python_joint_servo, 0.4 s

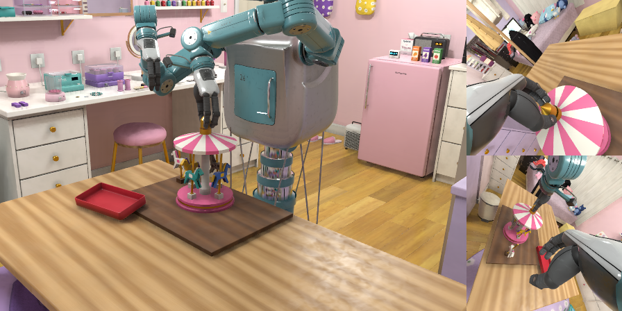R joints 65 10 -21 105 54 -112 -4, 503 -79 297, 0 0 -100, 55 84 0, 46, tips 15 16 125, 24 77 125, 6 77 125. L joints 125 22 -120 94 87 -97 136, 540 205 246, 0 0 -100, -32 -95 0, 29, tips 15 -24 124, 23 -67 125, 6 -69 125. Torso joints 271. Base. Camera 1366 1157 587, -66 -68 -33, -72 69 2
right.servo_j([1.128, 0.171, -0.370, 1.840, 0.946, -1.956, -0.075])
right.gripper.move(0.046)
right.move_thumb(0.015, 0.016, 0.125)
right.move_index(0.024, 0.077, 0.125)
right.move_middle(0.006, 0.077, 0.125)
left.servo_j([2.179, 0.390, -2.093, 1.647, 1.523, -1.691, 2.371])
left.gripper.move(0.029)
left.move_thumb(0.015, -0.024, 0.124)
left.move_index(0.023, -0.067, 0.125)
left.move_middle(0.006, -0.069, 0.125)
torso.move(0.271)
base.move(0.000, 0.000, 0.000)

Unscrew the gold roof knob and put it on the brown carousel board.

right.servo_j([1.129, 0.171, -0.371, 1.840, 0.946, -1.957, -0.075])
right.move_thumb(0.015, 0.016, 0.124)
right.move_index(0.024, 0.077, 0.126)
right.move_middle(0.006, 0.078, 0.125)
left.servo_j([2.250, 0.685, -2.113, 1.978, 1.205, -1.271, 1.707])
left.gripper.move(0.028)
left.move_thumb(0.014, -0.024, 0.124)
left.move_index(0.023, -0.067, 0.126)
left.move_middle(0.006, -0.067, 0.125)
